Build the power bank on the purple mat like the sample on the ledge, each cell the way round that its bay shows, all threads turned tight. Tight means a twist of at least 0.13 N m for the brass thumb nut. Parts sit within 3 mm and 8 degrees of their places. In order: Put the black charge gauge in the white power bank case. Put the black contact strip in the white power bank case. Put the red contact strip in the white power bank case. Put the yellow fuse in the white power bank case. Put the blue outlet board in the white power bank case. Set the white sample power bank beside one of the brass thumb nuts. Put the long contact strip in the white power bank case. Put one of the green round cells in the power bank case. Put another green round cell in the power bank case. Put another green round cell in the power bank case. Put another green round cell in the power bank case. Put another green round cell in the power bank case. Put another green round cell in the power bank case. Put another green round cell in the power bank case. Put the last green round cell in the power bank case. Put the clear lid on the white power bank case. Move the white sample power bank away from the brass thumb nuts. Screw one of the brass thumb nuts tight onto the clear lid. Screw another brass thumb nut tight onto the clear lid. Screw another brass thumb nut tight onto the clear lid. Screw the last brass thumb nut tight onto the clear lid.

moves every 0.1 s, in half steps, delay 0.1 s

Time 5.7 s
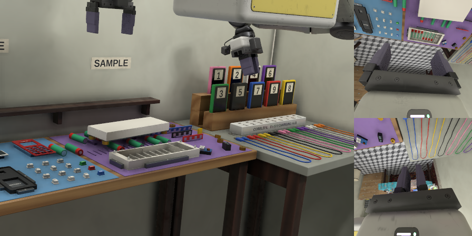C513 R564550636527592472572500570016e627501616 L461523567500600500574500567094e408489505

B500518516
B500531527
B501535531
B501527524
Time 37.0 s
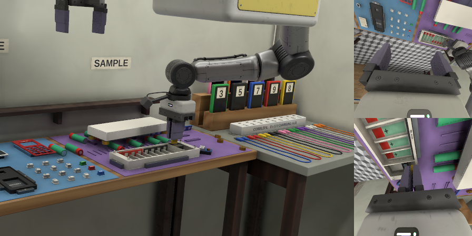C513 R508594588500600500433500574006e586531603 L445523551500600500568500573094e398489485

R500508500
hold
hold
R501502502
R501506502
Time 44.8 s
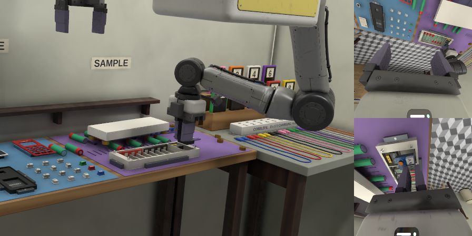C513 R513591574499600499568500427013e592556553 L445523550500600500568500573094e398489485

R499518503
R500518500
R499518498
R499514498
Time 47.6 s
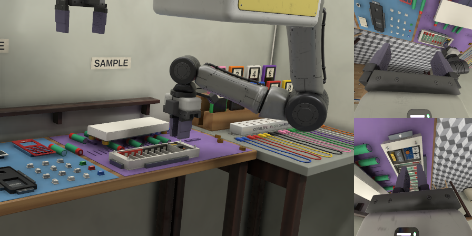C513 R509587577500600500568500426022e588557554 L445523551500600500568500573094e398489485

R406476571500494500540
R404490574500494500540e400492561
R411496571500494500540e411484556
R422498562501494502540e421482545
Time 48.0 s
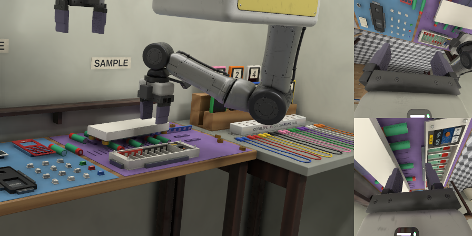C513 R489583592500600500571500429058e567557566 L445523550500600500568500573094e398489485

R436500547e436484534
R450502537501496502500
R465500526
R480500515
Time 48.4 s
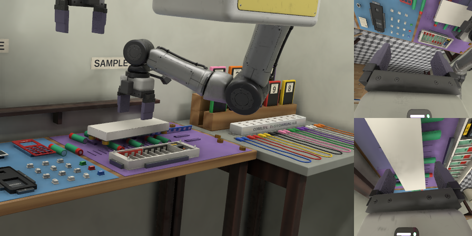C513 R477583602500600500573500432094e553554574 L445523551500600500568500573094e398489485

R492500506
R497502503
hold
hold
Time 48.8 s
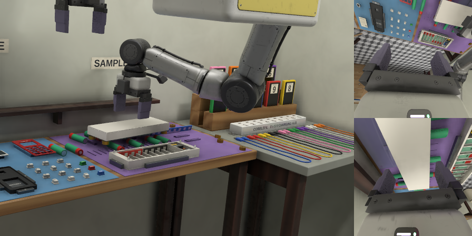C513 R475583604499600500573500432094e550553575 L445523550500600500568500573094e398489485

hold
R502514499
R502530499502500499500
R502544499
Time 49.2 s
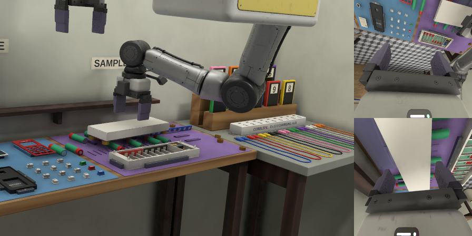C513 R475585604499600500573501432094e550553575 L445523551500600500568500573094e398489485

R503548501
R503536501
R500520500
hold
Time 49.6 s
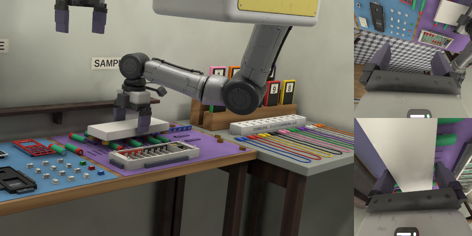C513 R475593604500600501573501432094e551554573 L445523550500600500568500573094e398489485

hold
R500500500500500500460
R500500500500500500460
R500500500500500500460
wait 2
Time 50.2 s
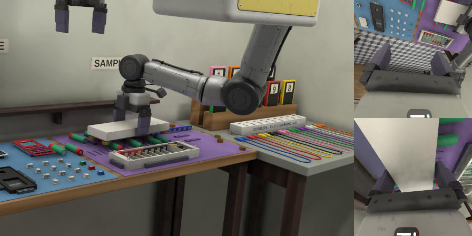C513 R475594604500600501573501432093e551554573 L445523551500600500568500573094e398489485

R500500500500500500460
R500500500500500500490
R500500500500500500490
R500500500501500502490
hold
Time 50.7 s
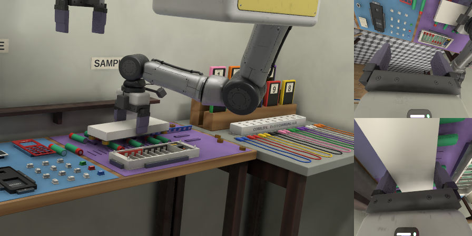C513 R475594604500600501573500432084e551554573 L445523551500600500568500573094e398489485

hold
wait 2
R500492500
R503484501500498500500
R512470502500490500500
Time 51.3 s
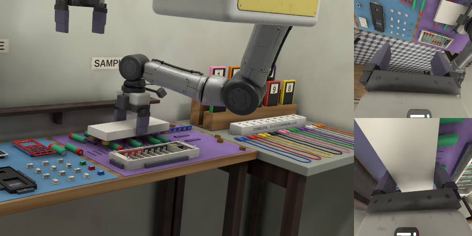C513 R475594604500600501573501432084e551554573 L445523550500600500568500573094e398489485

R524462505500478500500
R547462508502464499500
R567474508502452499500e574486535
R576486509502444499500e587482539
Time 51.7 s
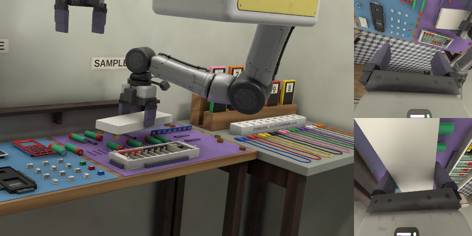C513 R481588604500600501583501444084e557553576 L445523550500600500568500573094e398489485

R577494508501442497500e587478534
R576496509501444497500e585474531
R574496509500444500500e585468531
R576496509500444500500e585462531
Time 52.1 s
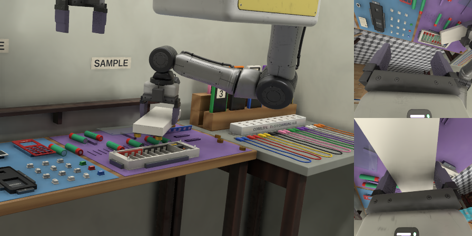C513 R497587606500600502599501484084e576548584 L445523550500600500568500573094e398489485

R576494509502444499500
R576496509502444499500
R576498509502444499500
R576500509502444499500
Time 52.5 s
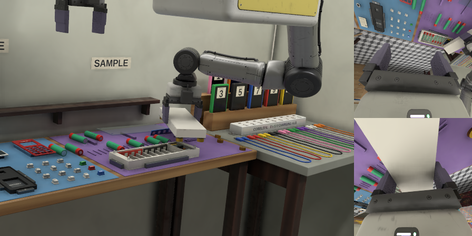C513 R513587607499600503596501527084e594539590 L445523550500600500568500573094e398489485

R571506508502446499500
R557520506500456500500
R539534505500470500500
R518536501500486500500
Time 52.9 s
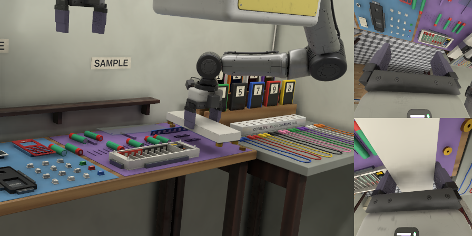C513 R528589608497600503578500562084e609528594 L445523551500600500568500573094e398489485

R504528500
R501518502
R501512502
R501504502
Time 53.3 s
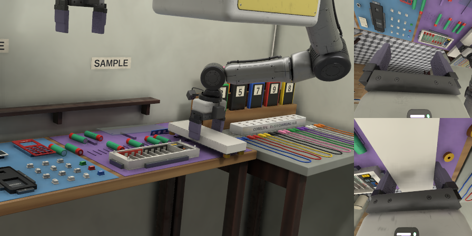C513 R531597608497600503574500567084e610528592 L445523550500600500568500573094e398489485

hold
hold
hold
R500502500500500500510
hold
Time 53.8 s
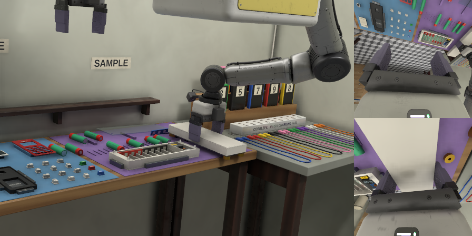C513 R531598609497600503574500567084e609529592 L445523550500600500568500573094e398489485

hold
R500502500
R500498500
R500482500
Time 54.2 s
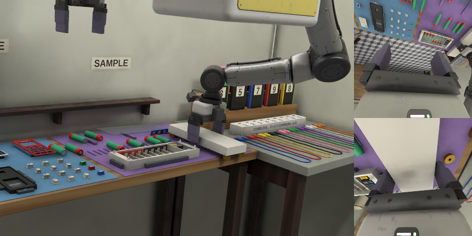C513 R531598609497600503574500567094e609529592 L445523550500600500568500573094e398489485

R497464503
R488448523
R474442546500496500460
R456460580500476500460
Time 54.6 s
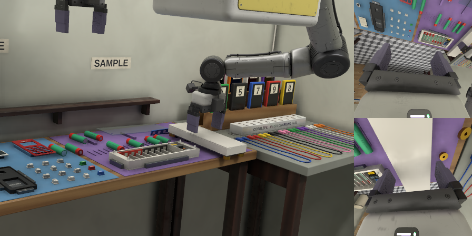C513 R529589612497600503574500567094e609527594 L445523550500600500568500573094e398489485

R443486599499452498460
R447498588499426498500
R460500568499404498460
R472500551501396497460
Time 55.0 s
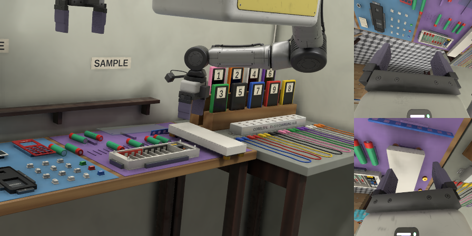C513 R518586630497600501540500592077e597525603 L445523551500600500568500573094e398489485

R476500545501394497460
R477502538501402497460
R479502533501412497462
R485506526502428499500
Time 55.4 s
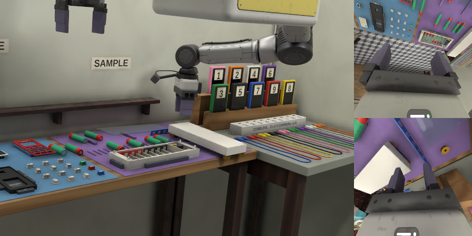C513 R513586640499600500466500594041e589522610 L445523551500600500568500573094e398489485

R490508522500444500500
R493510514500464500500
R497510508502480499500
R499508503502490499500
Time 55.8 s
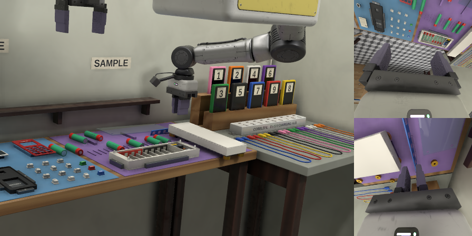C513 R511588644500600500435500576016e584521612 L445523551500600500568500573094e398489485

R498504501
hold
hold
hold
R492512491
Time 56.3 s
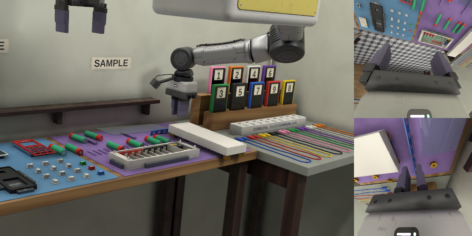C513 R511589644500600500433500574016e583521612 L445523551500600500568500573094e398489485

R481526482
R477542477
R481548482
R489538490
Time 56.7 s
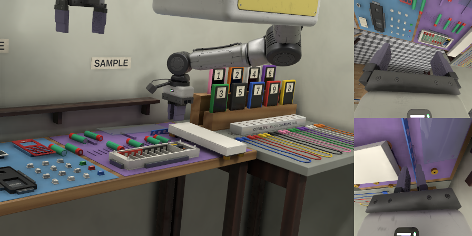C513 R508594641500600500433500574016e580524611 L445523550500600500568500573094e398489485

R497522497
R503510501
hold
hold
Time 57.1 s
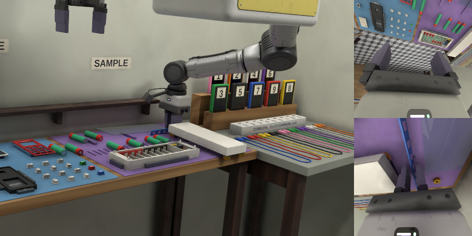C513 R506600640500600500433500574016e577527609 L445523551500600500568500573094e398489485

R500500500498500501484
hold
R500500500500500500500
hold
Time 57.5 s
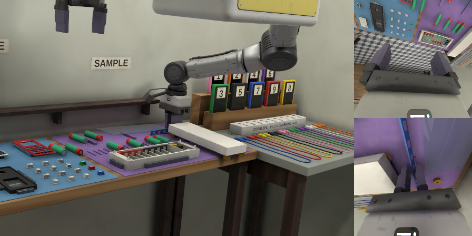C513 R507600640500600500433500574016e577527609 L445523551500600500568500573094e398489485

hold
hold
hold
hold
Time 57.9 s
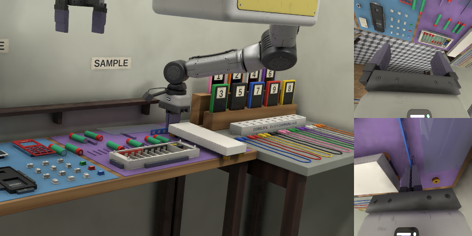C513 R506600640499600500433499574002e577527609 L445523551500600500568500573094e398489485

R512502486
R520494476
R521460473
R514426472
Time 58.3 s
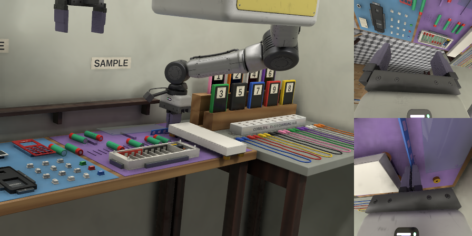C513 R507599639499600501433498574003e580526609 L445523551500600500568500573094e398489485

R495424459
R491458460
hold
hold
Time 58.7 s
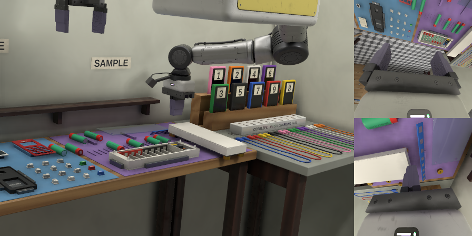C513 R508586631500600500433499574000e585522611 L445523551500600500568500573094e398489485

hold
hold
hold
R505504515500500500516
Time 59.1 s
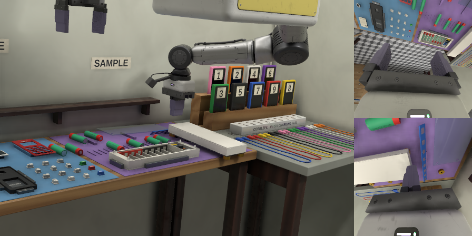C513 R508586630500600500433500574000e585522611 L445523551500600500568500573094e398489485

R509508535
R511510552
R510510554
R507508541
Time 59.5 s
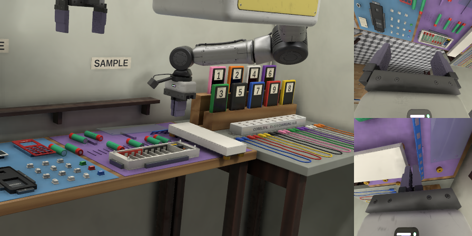C513 R510588637500600500433500574008e585522611 L445523551500600500568500573094e398489485

R504504524
R502502510
R502502506
hold
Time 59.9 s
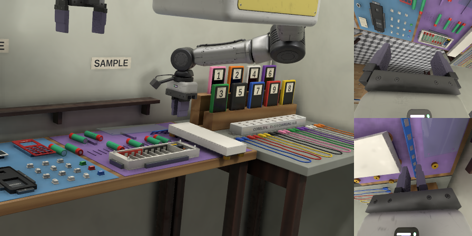C513 R511589643500600500433500574016e583521612 L445523551500600500568500573094e398489485

hold
hold
R493506494
R488514488
